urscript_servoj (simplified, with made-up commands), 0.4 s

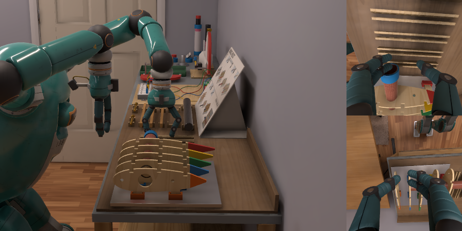R joints 131 111 -74 137 122 -99 -32, 315 -307 201, 0 0 -100, 0 100 0, 15, tips 0 -17 146, 12 15 147, -12 15 146. L joints 136 49 -101 105 -69 66 78, 464 16 81, 0 -9 -100, 100 1 0, 52, tips 0 35 145, 12 -34 146, -12 -34 147. Torso joints 376. Base. Camera 504 -1585 628, 0 96 -29, 100 0 1
right: servoj([2.2869, 1.9336, -1.2951, 2.3900, 2.1218, -1.7204, -0.5624])
right: rq_move(225)
right: set_thumb([0.000, -0.017, 0.146])
right: set_index([0.012, 0.015, 0.147])
right: set_middle([-0.012, 0.015, 0.146])
left: servoj([2.3772, 0.8525, -1.7591, 1.8327, -1.2079, 1.1443, 1.3632])
left: rq_move(150)
left: set_thumb([0.000, 0.035, 0.145])
left: set_index([0.012, -0.034, 0.146])
left: set_middle([-0.012, -0.034, 0.147])
set_torso([0.376])
set_base([0.000, 0.000, 0.0000])

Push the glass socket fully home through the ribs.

right: set_thumb([0.000, -0.017, 0.145])
right: set_index([0.012, 0.015, 0.146])
right: set_middle([-0.012, 0.014, 0.146])
left: servoj([2.3793, 0.7291, -1.7329, 1.7405, -1.1966, 1.1522, 1.4021])
left: rq_move(148)
left: set_thumb([0.000, 0.035, 0.146])
